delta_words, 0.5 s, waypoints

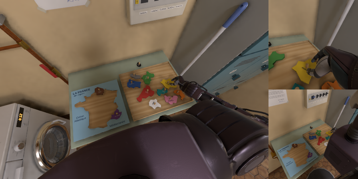R 265 610 370, -46 84 29, 54 0 84, 12, tips 13 22 104, 13 57 105, 6 37 62, -9 34 55, -18 33 50. Camera 1545, 0 89 45, 100 0 0

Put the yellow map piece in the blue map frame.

R left 9 down 24 away 16 open 1t500502500i500497499m500500500r500500500l500500500
